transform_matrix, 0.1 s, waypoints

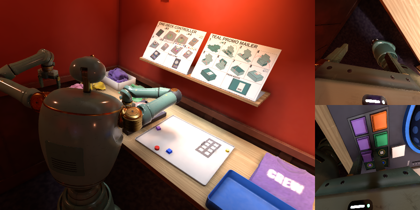R 357 -133 58, 0 0 -100, 84 -54 0, 33. L 366 399 199, 0 1 -100, 0 -100 -1, 110. Base. Camera -717 -453 826, 87 10 -49, 18 -98 11
right matrix: 0.543 0.840 0.003 0.357 0.840 -0.543 -0.001 -0.133 0.001 0.003 -1.000 0.058; gripper: 0.033
left matrix: 1.000 0.001 -0.002 0.366 0.001 -1.000 0.006 0.399 -0.002 -0.006 -1.000 0.199; gripper: 0.110
base: 0.000 0.000 0.000

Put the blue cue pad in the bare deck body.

right matrix: 0.543 0.839 0.002 0.358 0.839 -0.543 -0.002 -0.138 -0.001 0.003 -1.000 0.078
left matrix: 1.000 0.001 0.000 0.366 0.001 -1.000 0.000 0.399 0.000 0.000 -1.000 0.199
base: 0.000 0.000 0.001
